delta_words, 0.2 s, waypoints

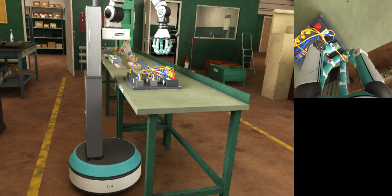R 102 140 1655, 0 100 1, -95 0 -31, 41, tips 0 -37 147, 15 -5 147, 14 19 147, -14 20 147, -15 -5 147. Base. Camera 1259, 1 26 96, 100 -4 0

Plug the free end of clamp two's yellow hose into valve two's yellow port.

R left 14 down 1 near 55 tipaway 0t500500500i500500500m500501500r500499500l500500500 B500500500
